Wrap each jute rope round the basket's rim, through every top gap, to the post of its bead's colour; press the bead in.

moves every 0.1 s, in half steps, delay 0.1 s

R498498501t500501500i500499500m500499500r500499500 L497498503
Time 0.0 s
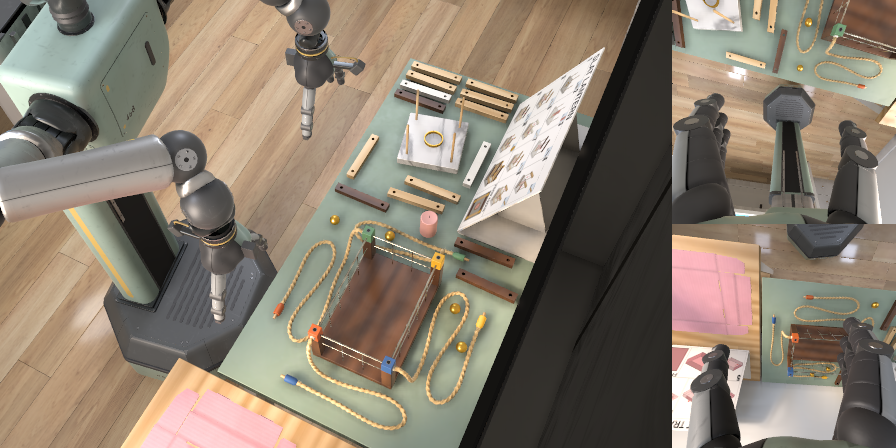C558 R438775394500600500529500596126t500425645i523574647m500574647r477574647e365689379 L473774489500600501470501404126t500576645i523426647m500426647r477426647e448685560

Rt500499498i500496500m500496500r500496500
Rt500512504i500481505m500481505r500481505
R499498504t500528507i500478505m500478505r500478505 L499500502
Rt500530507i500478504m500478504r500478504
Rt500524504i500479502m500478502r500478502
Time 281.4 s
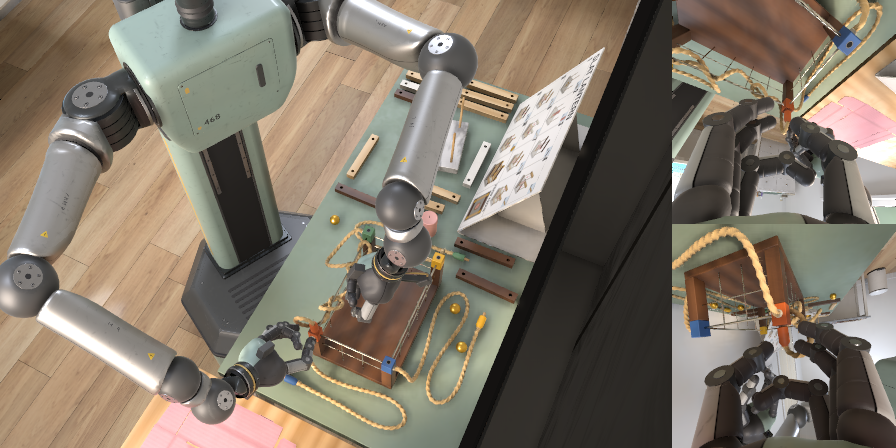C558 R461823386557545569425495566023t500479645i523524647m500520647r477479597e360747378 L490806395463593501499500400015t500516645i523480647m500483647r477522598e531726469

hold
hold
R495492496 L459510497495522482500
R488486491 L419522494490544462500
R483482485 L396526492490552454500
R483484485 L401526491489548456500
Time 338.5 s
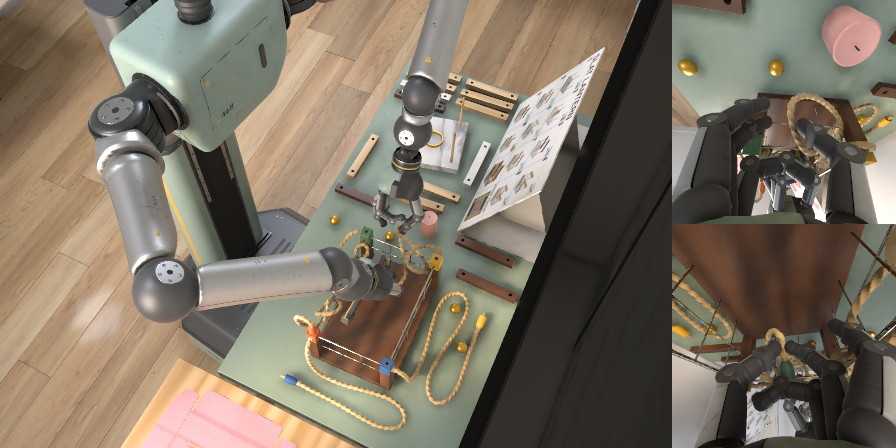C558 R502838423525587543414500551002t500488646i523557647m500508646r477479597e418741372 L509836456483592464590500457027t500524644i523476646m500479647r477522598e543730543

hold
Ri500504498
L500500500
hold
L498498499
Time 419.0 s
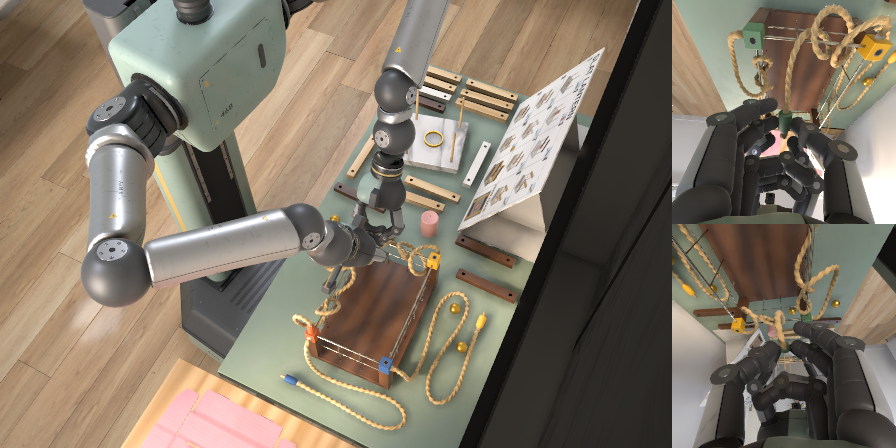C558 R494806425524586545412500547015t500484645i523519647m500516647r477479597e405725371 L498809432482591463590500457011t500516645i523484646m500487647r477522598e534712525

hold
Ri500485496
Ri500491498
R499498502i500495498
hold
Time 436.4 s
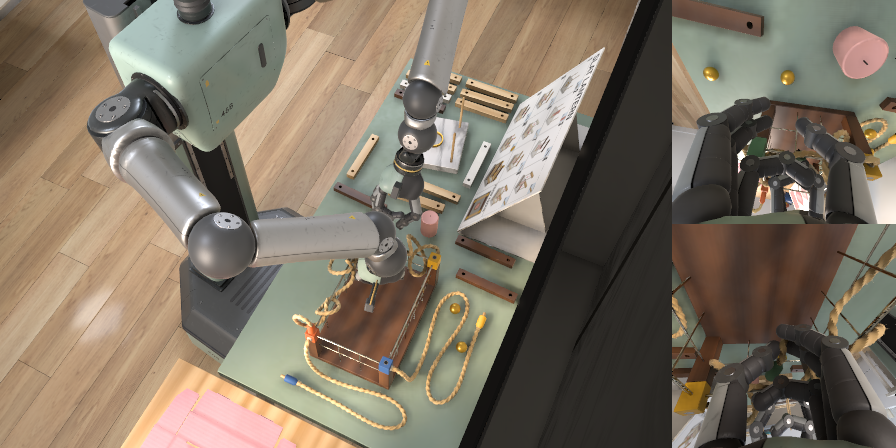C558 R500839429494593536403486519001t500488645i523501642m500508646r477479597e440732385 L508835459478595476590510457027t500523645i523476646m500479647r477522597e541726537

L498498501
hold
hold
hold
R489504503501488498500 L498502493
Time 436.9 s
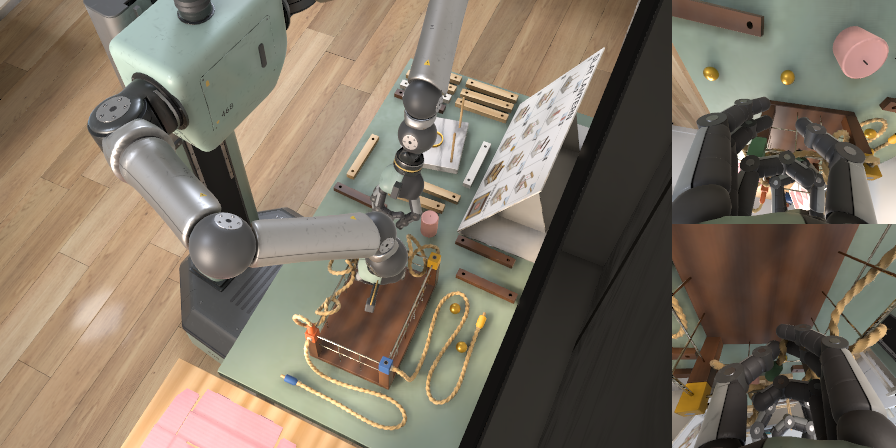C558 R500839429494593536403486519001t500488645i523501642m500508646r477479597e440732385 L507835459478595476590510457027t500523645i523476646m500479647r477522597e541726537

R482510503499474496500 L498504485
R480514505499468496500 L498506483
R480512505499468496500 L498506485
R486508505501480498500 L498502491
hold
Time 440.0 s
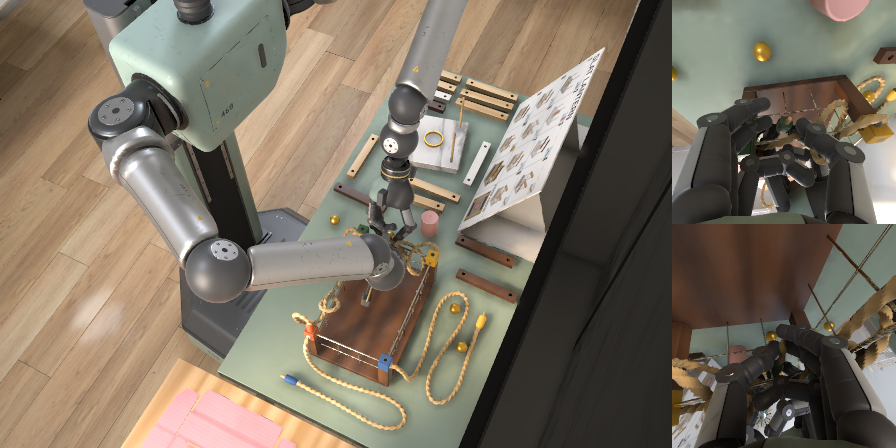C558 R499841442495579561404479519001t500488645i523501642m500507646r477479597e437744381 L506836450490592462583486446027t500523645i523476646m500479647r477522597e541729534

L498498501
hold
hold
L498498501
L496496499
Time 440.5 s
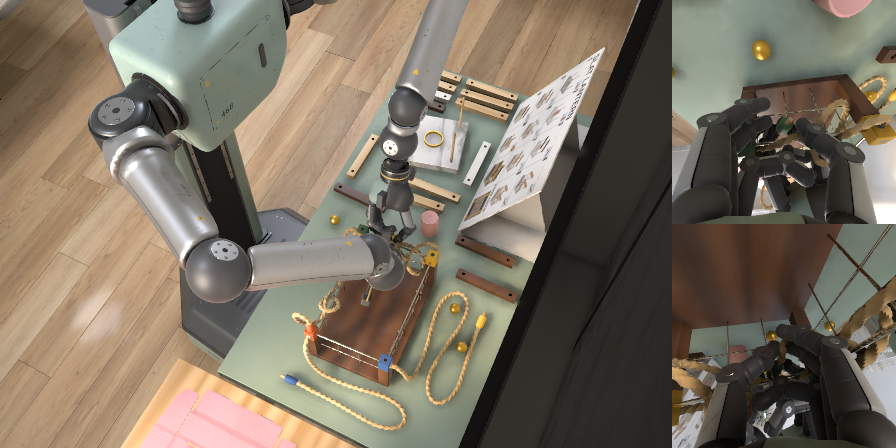C558 R499841442495579561404479519001t500488645i523501642m500507646r477479597e437744381 L505837449490592462583486446027t500523645i523476646m500479647r477522597e541730534

hold
hold
hold
Lt500493500m500507499
hold
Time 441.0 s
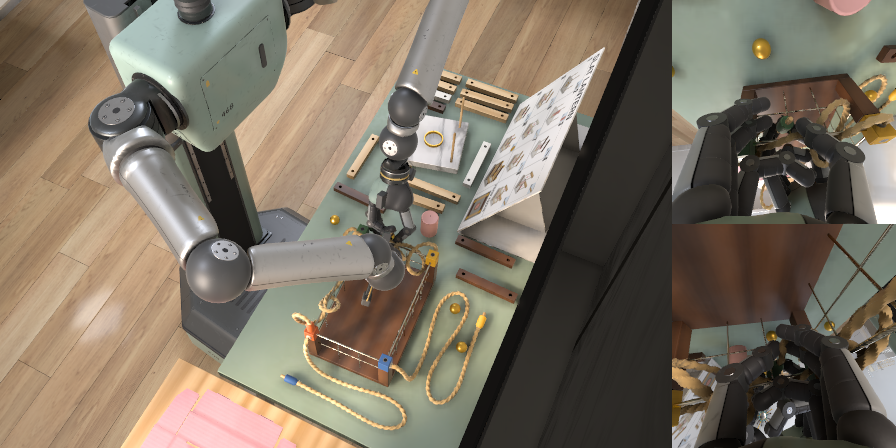C558 R499841442495579561404479519001t500488645i523501642m500507646r477479597e437744381 L505837449490592462583486446025t500522645i523476646m500480647r477522597e541730533

Lm500507499
Lm500507499
Lm500507499
Lt500497499
Lt500496499m500507499
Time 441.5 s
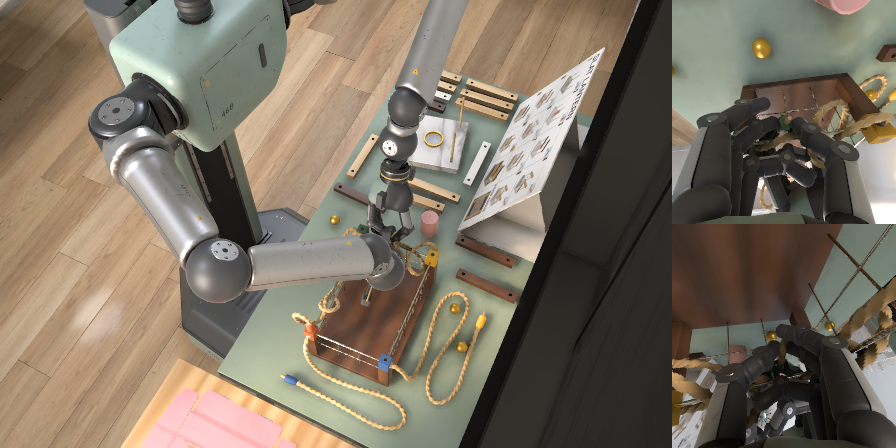C558 R499841442495579561404479519001t500488645i523501642m500507646r477479597e436744381 L505837449490592462583486446014t500518645i523476646m500487646r477522597e541730533

Lt500494499m500507499
Lt500493498
Lt500492498
Lt500492497
hold
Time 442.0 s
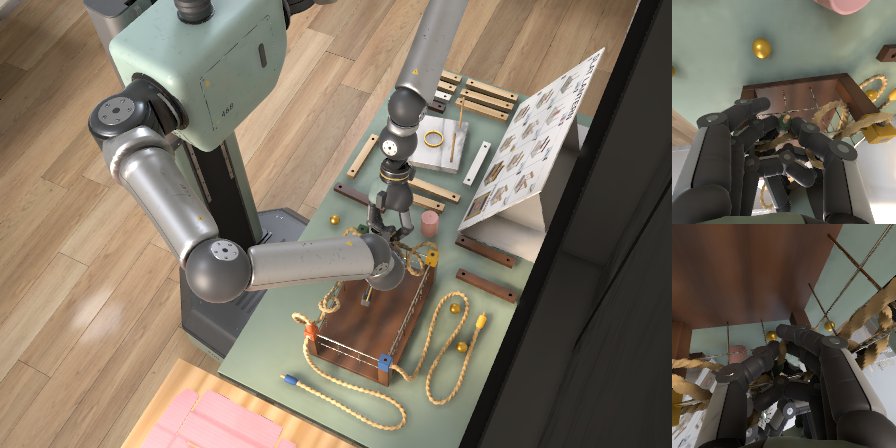C558 R499841442495579561404479519001t500488645i523501642m500507646r477479597e436744381 L505837449490592462583486446012t500516645i523476646m500486648r477522597e541730533

Rt500492500i500511505m500504501
hold
hold
hold
Rt500496499
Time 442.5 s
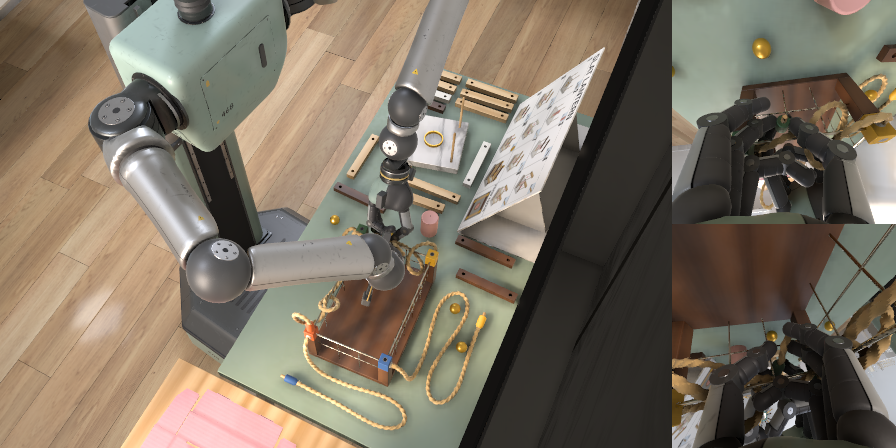C558 R499841442495579561404479519010t500482645i523508646m500510647r477479597e437744381 L505837449490592462583486446012t500514644i523476646m500485648r477522597e541730533

Rt500495499
Rt500494499
Rt500497499
Rt500501500
Rt500503501
hold
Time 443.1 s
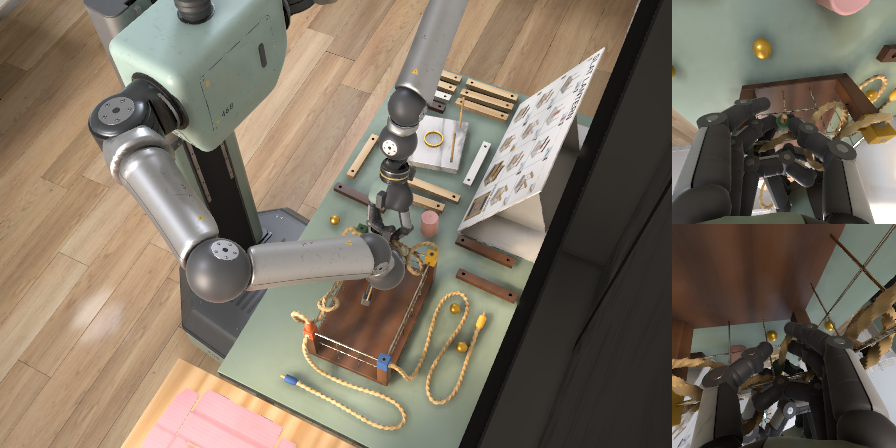C558 R499841442495579561404479519014t500478644i523510646m500510647r477479597e437744381 L505837449490592462583486446012t500514644i523476646m500484649r477522597e541730533

hold
hold
hold
R495482496496502501500
R494466492490502499500
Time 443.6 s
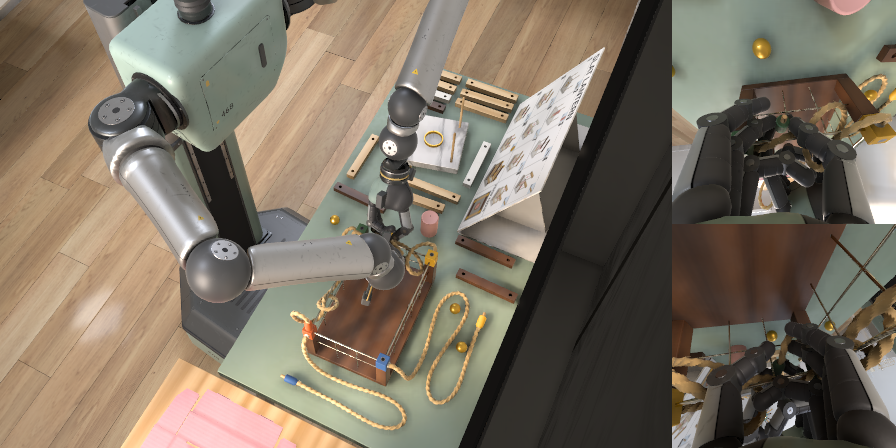C558 R499840442495580560404479520012t500481645i523510647m500510647r477479597e436743381 L505837449490592462583487446012t500514644i523476646m500484649r477522597e541730533

R494452484486506498500
R495454480484508498500
R495470486
hold
R500498500
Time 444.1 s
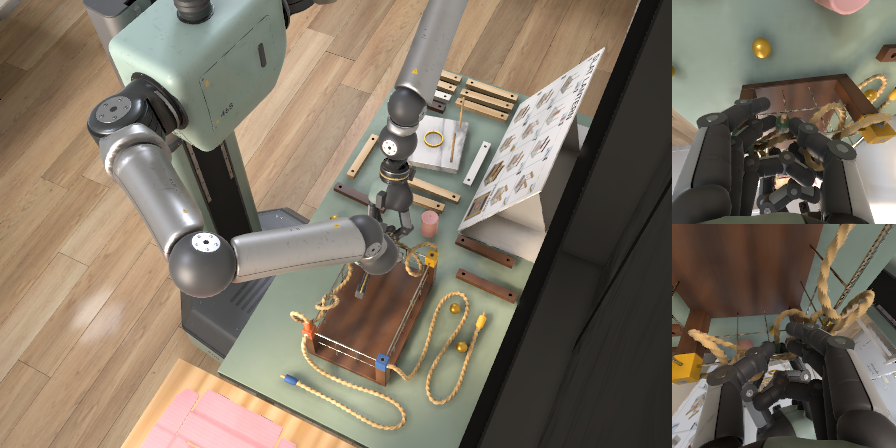C558 R498832438498585552405483525012t500481645i523511647m500511647r477479597e432736380 L505836449490592462583486446012t500514644i523476646m500485649r477522597e541730533

R500498500
hold
hold
hold
R496500501
hold
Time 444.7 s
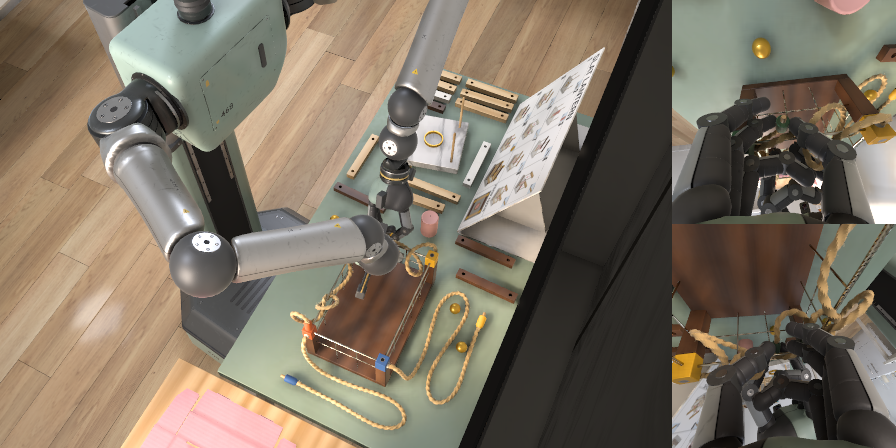C558 R498831438498585552405482525013t500481645i523511647m500511647r477479597e433736380 L505837449490592462583486446012t500514644i523476646m500485649r477522597e541730533

hold
hold
R496480491497506497500 L505494514509496505500
R495462482493510496500 L510492525518492509500
R492454477493510496500 L510490530523492508500
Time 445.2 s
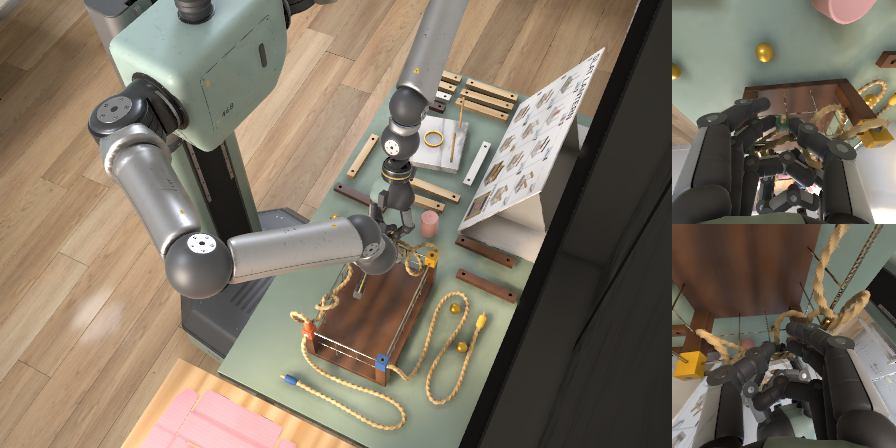C558 R498829436500586551405484528013t500481645i523511647m500511647r477479597e431735379 L506836451489593465584491447012t500514644i523476646m500485649r477522597e541729533

R492454477493510494500 L509492534524492504500
R492458477493512494500 L510492538523490498500
R492460475493512494500e471474494 L511492542524488490500
R491460473493510494500 L511492544525488486500
R490462475495510495500 L509492542524490488500
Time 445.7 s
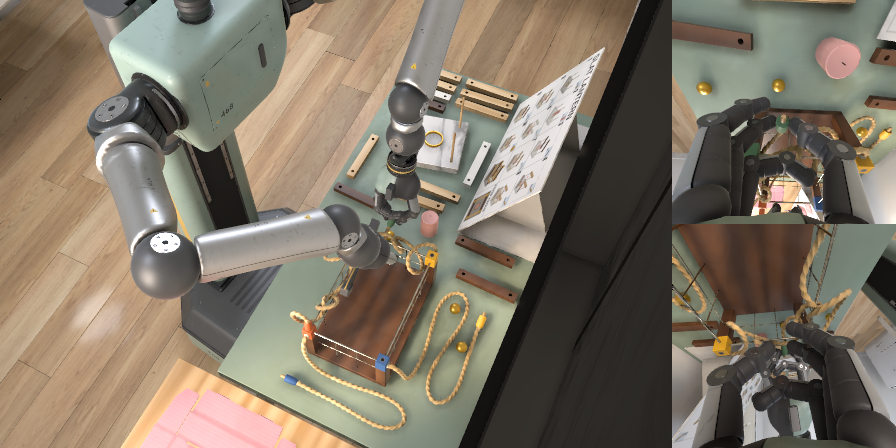C558 R496817428511589544408492539013t500481645i523511647m500511647r477479597e419726375 L510834462494599487590500456012t500514644i523476646m500485649r477522597e539722529

R494476486497506497500 L505496528514494494500
R497490497498502499500 L502498509505498497500
hold
hold
R499498502
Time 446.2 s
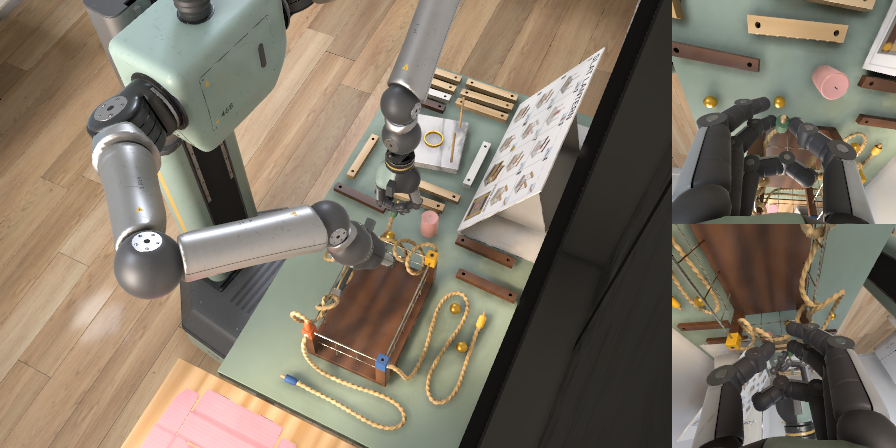C558 R495814426513590542410493542013t500481645i523511647m500511647r477479597e416725374 L511834466497600494591500458012t500514644i523476646m500485649r477522597e538720527

hold
R495498509 L497498510505500497500
R487496523498500501500 L502496523512502493500
R481494532495500503500 L502494532519504491500e484480469
R480494536 L503494536522506489500e481480464
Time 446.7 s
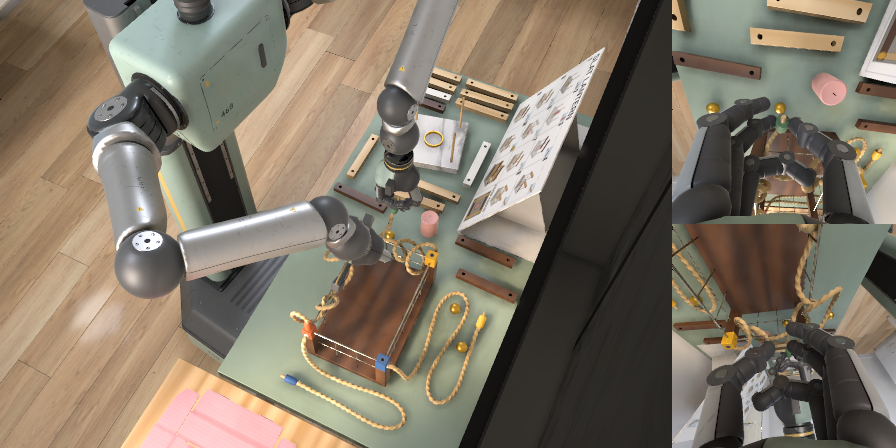C558 R493813430512591541410493542013t500481645i523511647m500511647r477479597e416724374 L511833470501600502590500457012t500514644i523476646m500485649r477522597e536718524

R484496529498500501500 L503496528517504492500e485488471
R492496514
L501500504502500499500
hold
L498498501
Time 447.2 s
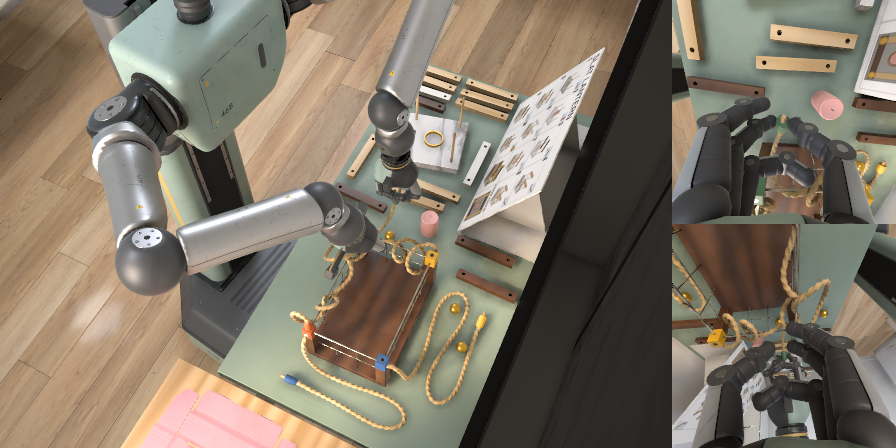C558 R491813433511591540410493542013t500481645i523511647m500511647r477479597e417724375 L512833473505599509589500455012t500514644i523476646m500485649r477522597e534716520

hold
hold
L497498503
hold
L498500501
hold
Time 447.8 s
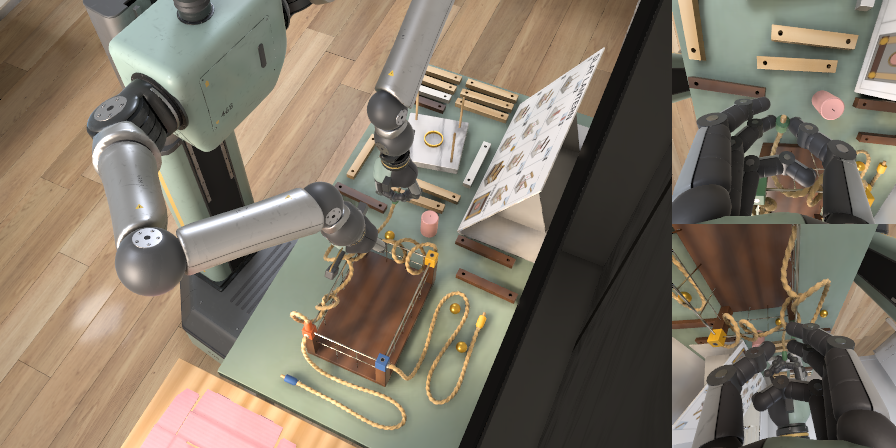C558 R491813433511591540410493542013t500481645i523511647m500511647r477479597e417724375 L512833473505599510589500455012t500514644i523476646m500485649r477522597e534716520

hold
L503498513505500497500
L506498522510500494500
L507500527512500493500
L508500525512500495500
L504500516507500496500
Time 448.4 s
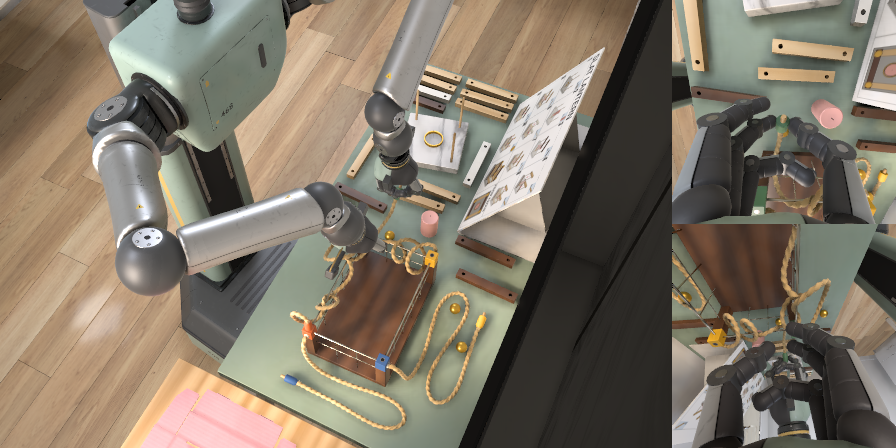C558 R491813433511591540410493542013t500481645i523511647m500511647r477479597e417724375 L513833478509598516589500455012t500514644i523476646m500485649r477522597e532716517

L500498506502500499500
hold
L499498502
hold
hold
L499500502
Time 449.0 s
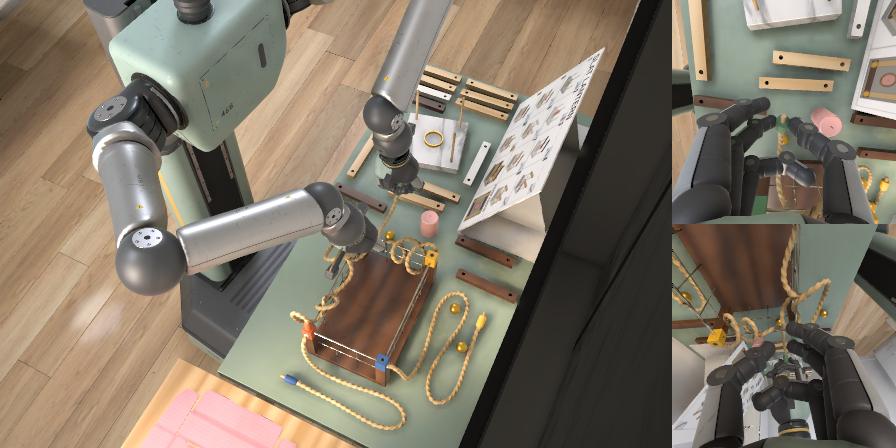C558 R491813433511591540410493542013t500481645i523511647m500511647r477479597e417724375 L514833479510598519589500455012t500514644i523476646m500485649r477522597e532716517

L501502502
hold
hold
hold
L501500513505498497500
L506500524507498496500
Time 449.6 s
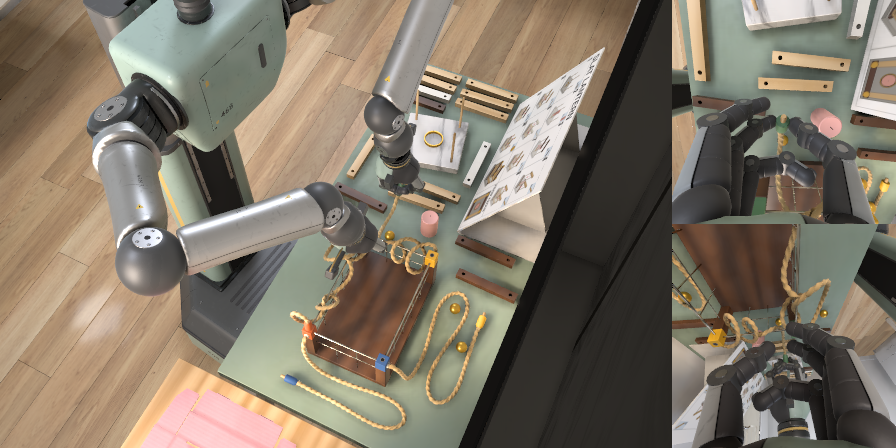C558 R491813433511591540410493542013t500481645i523511647m500511647r477479597e417724375 L514833479509598519589500455012t500514644i523476646m500485649r477522597e532716517

L507500529510498494500
L507500527510498494500
L503500518
L500500508502500499500
hold
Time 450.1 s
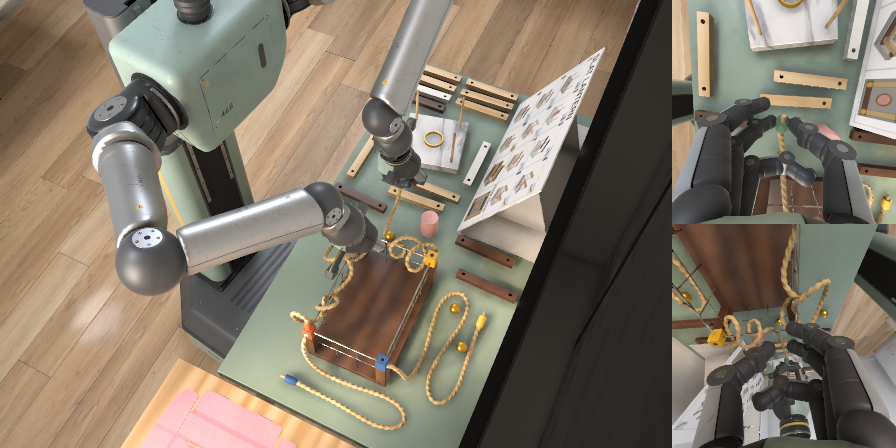C558 R491813433511591540410493542013t500481645i523511647m500511647r477479597e417724375 L516834485513596526590500456012t500514644i523476646m500485649r477522597e532716516

hold
L500522494482484505500
L502546486466468511500
L504558487459462514500e553574600
L504556487458462511500e549592609
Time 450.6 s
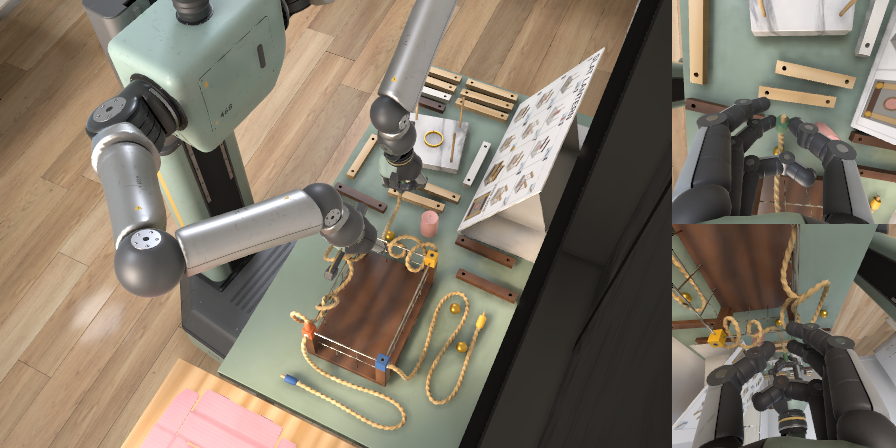C558 R491813433512591540410493542013t500481645i523511647m500511647r477479597e417724375 L516840482505599512596499470012t500514644i523476646m500485649r477522597e539725528

L499548487467466507500e532588586
L497540487481472503500
L495532488489480501500
L494528490494486500500
L497522497500492500500
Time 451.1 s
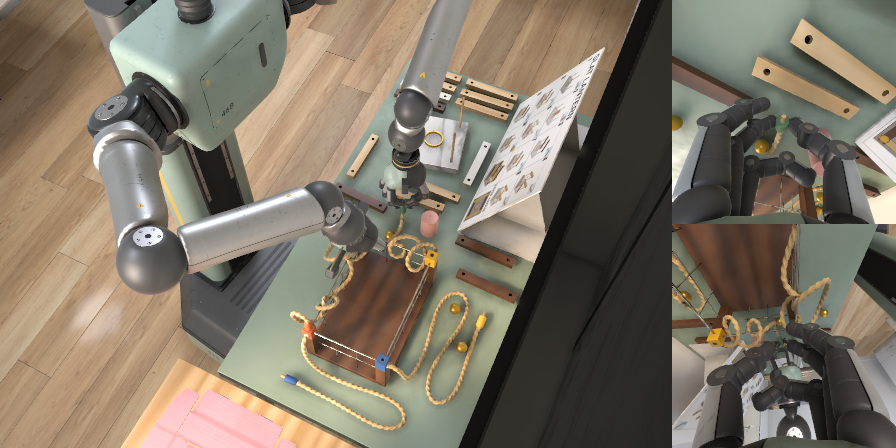C558 R491813434511591540410493542013t500481645i523511647m500511647r477479597e417724375 L516851479500600492600500495012t500514644i523476646m500485649r477522597e544739540

L499516502504498499500
hold
L499502502
L499498502
hold
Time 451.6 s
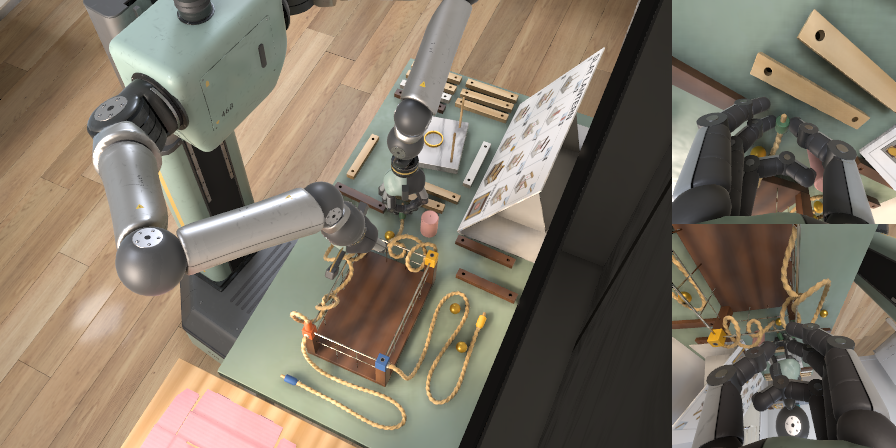C558 R491813433511591540410493542013t500481645i523511647m500511647r477479597e417724375 L516855478500600493600500498012t500514644i523476646m500485649r477522597e544741537

hold
hold
L499502502510498501500
L499504502519498499500
L499502498525500499500
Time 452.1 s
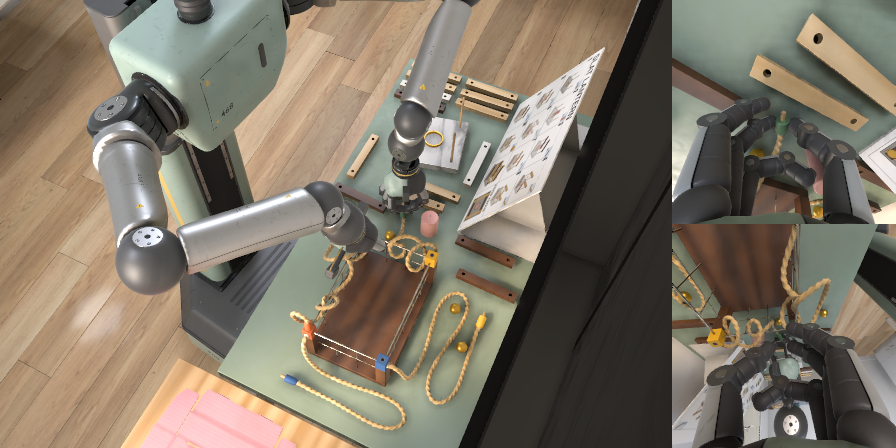C558 R491813434511591540410493542013t500481645i523511647m500511647r477479597e417724375 L516856479500600500600500499011t500514644i523476646m500485649r477522597e543741533

L499500498529502500500
L499500498531500500500t500505501
L498500499529500500500t500507502
L498500501519500499500t500508502
L498500501506500500500
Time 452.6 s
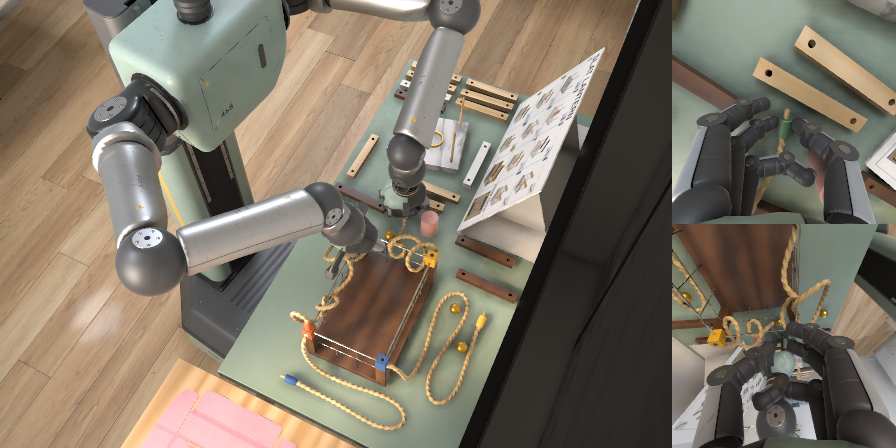C558 R491813433511591540410493542013t500481645i523511647m500511647r477479597e417724375 L516856478500597523600500499013t500519646i523476646m500488647r477522597e538741517

Lt500499500
Lt500495499m500505499
Lt500490497m500505499
Lt500486495m500506498
L499498502t500483494m500506498
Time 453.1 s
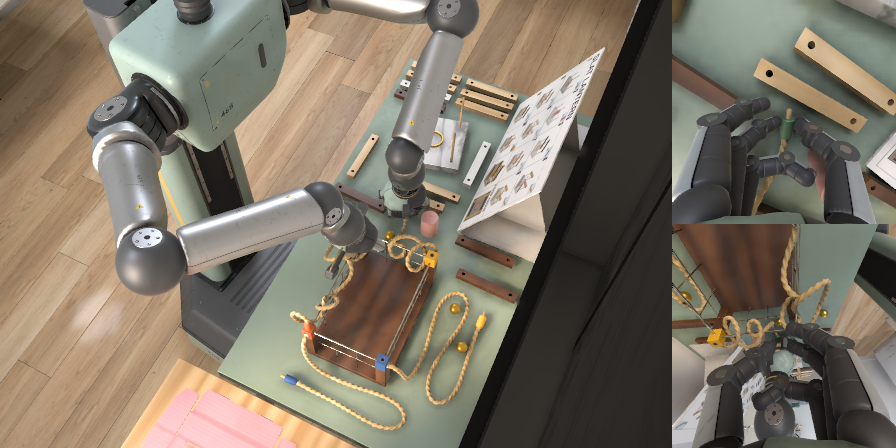C558 R491813433511591540410493542013t500481645i523511647m500511647r477479597e417724375 L516856478501597524600500499012t500519646i523476646m500490648r477522597e537742515

L498494501t500483494
hold
L498496499t500489495
Lt500494497
Lt500499499
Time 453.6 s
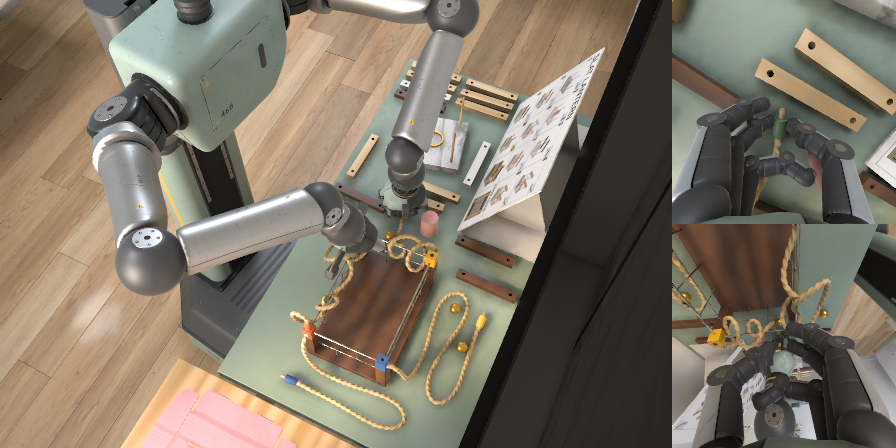C558 R491813433511591540410493542013t500481645i523511647m500511647r477479597e417724375 L516855478501597524600500499010t500511643i523476646m500483650r477522597e537741515

hold
L498488501496500499500
L494464498490502499500
L489444495483506502500
R495500503499500498500 L485436494477506502500e511456551
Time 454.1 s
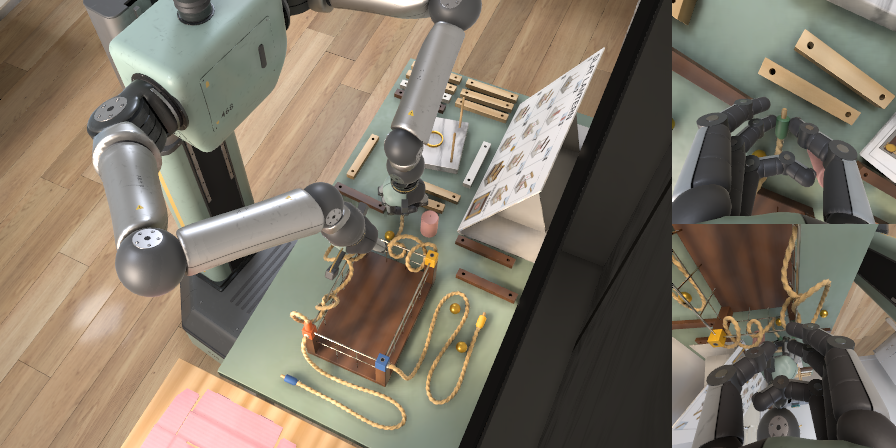C558 R491813433511591540410493542013t500481645i523511647m500511647r477479597e417724375 L515850477501598519600500497011t500514644i523476646m500485649r477522597e538739518

R491504504499500496500 L483434493468506502500
R485510502500500494500 L480432490453506504500
R481512501500500494500 L476430489443506505500
R479512500500500492500 L474426489438508506500
R481510501500500494500 L472436488438506506500
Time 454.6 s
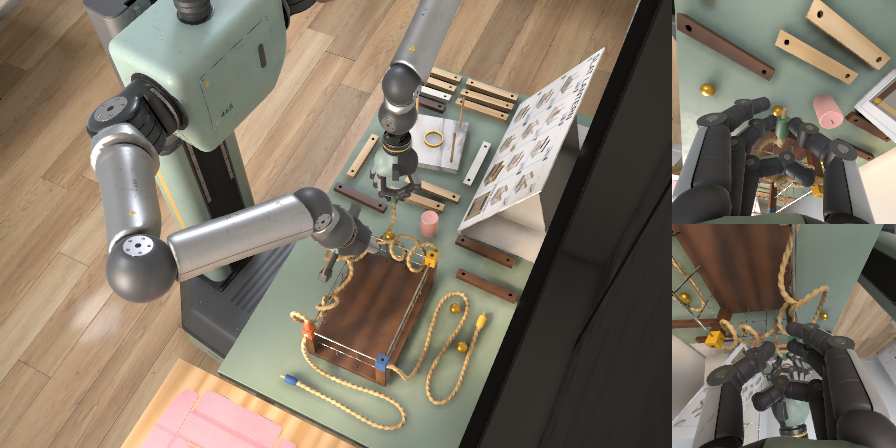C558 R488815433517590540409498542013t500481645i523511647m500511647r477479597e411726372 L509830473497597474600500491011t500514644i523476646m500485649r477522597e543731551

R485508500499500496500 L471456484438502506500
L469474483438498506500e477570635
R498502501501500498500 L470486481438494506500e466582625
L470492481438492506500
L471494484440492506500
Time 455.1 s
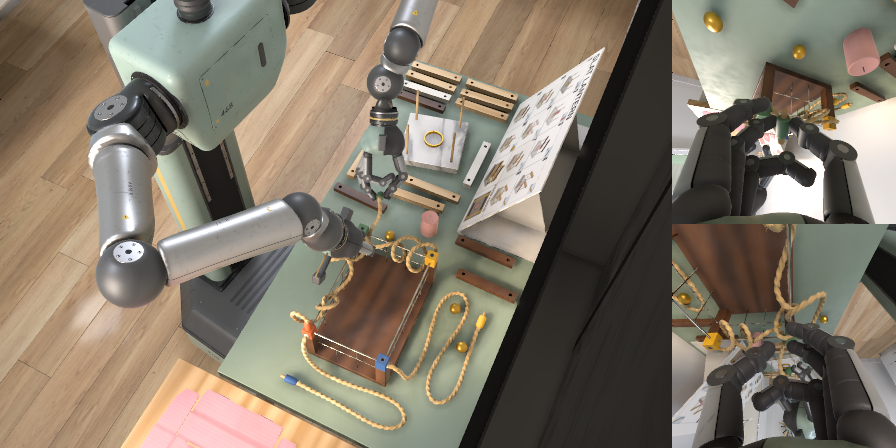C558 R486817433519590540409500542013t500481645i523511647m500511647r477479597e409727371 L501822467494567426600501493011t500514644i523476646m500486649r477522597e537749586

R498498499 L473496484441492504500
L474498482441492504500
L474500480441492504500
L475500479445492504500
L473504478451494503500e498588448
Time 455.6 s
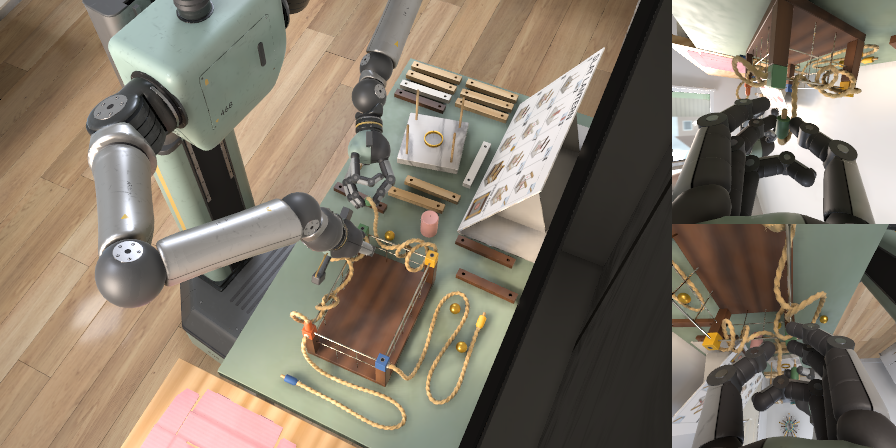C558 R486817433519590539409500542013t500481645i523511647m500511647r477479597e409727371 L495820462498526404600503499011t500514644i523476646m500486649r477522597e531767592

L480512476470498502500
L489516472
L496518470496500501500
L497516472
L496510484
